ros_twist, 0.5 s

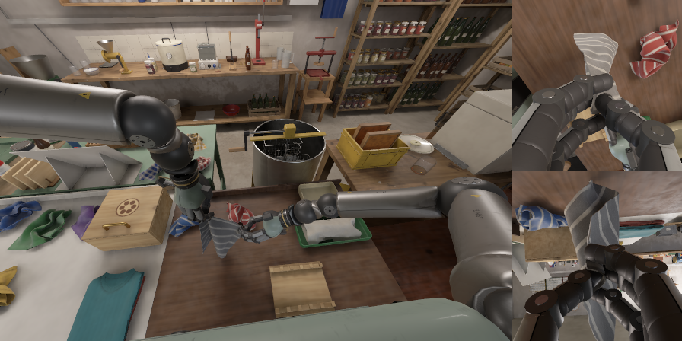R 404 0 165, 0 88 -48, -100 0 0, 0, tips 0 -3 145, 23 -2 144, 0 11 149, -23 -4 144. L 402 114 333, -1 -3 -100, 91 -42 0, 0, tips 0 7 145, 23 5 144, 0 -10 149, -23 4 144. Base. Camera 135 -9 778, 68 -7 -73, -11 -99 0

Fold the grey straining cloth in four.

right_twist: {linear: {x: 0.016, y: -0.026, z: 0.048}, angular: {x: -0.46, y: -0.01, z: 0.01}}
right_gripper: {position: 0.000}
right_thumb: {thumb_x: 0.000, thumb_y: 0.000, thumb_z: 0.000}
right_index: {index_x: 0.000, index_y: 0.000, index_z: 0.000}
right_middle: {middle_x: 0.000, middle_y: 0.000, middle_z: 0.000}
right_ring: {ring_x: 0.000, ring_y: 0.000, ring_z: 0.000}
left_twist: {linear: {x: 0.014, y: 0.047, z: -0.026}, angular: {x: -0.09, y: 0.02, z: 0.23}}
left_gripper: {position: 0.000}
left_thumb: {thumb_x: 0.000, thumb_y: 0.000, thumb_z: 0.000}
left_index: {index_x: 0.000, index_y: 0.000, index_z: 0.000}
left_middle: {middle_x: 0.000, middle_y: 0.000, middle_z: 0.000}
left_ring: {ring_x: 0.000, ring_y: 0.000, ring_z: 0.000}
cmd_vel: {linear: {x: 0.000, y: 0.000}, angular: {z: 0.000}}
